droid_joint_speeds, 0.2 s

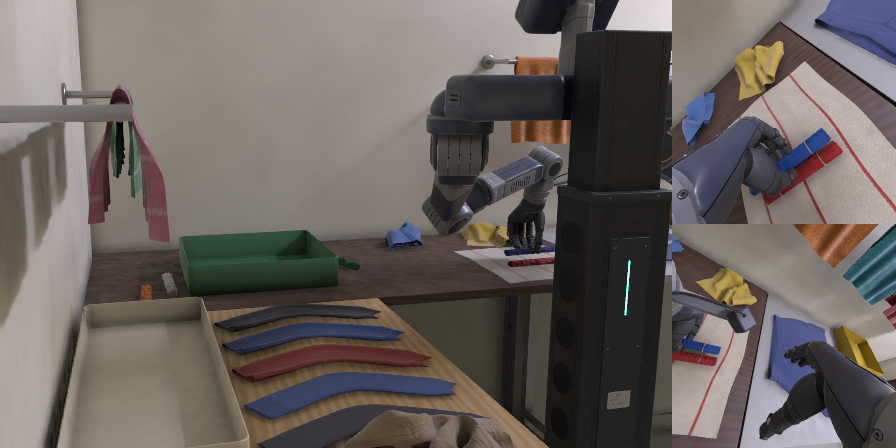R joints 91 62 -60 135 58 -104 40, 346 -344 173, 0 0 -100, 95 -32 0, 96, tips 15 -12 123, 21 106 124, 4 106 125, -13 107 122, -28 104 102. L joints -23 59 -54 70 24 -100 70, 435 -167 39, -25 1 -97, -97 1 25, 20, tips 15 -27 124, 21 -62 125, 4 -61 125, -13 -60 122, -28 -57 109. Torso joints 476. Base. Camera -1259 812 468, 95 -25 -19, -26 -97 0

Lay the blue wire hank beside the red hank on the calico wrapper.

[0.00, 0.00, 0.00, 0.00, 0.00, 0.00, 0.00, 0.00, 0.000, 0.000, 0.000, 0.000, 0.000, 0.000, 0.000, 0.000, 0.000, 0.000, 0.000, 0.000, 0.000, 0.000, 0.000, -0.04, 0.05, 0.15, -0.29, 0.23, 0.04, -0.20, 0.95, 0.000, 0.000, 0.000, 0.000, 0.000, 0.000, 0.000, 0.000, 0.000, 0.000, 0.000, 0.000, 0.000, 0.000, 0.000, 0.000, 0.000, 0.000, 0.00]
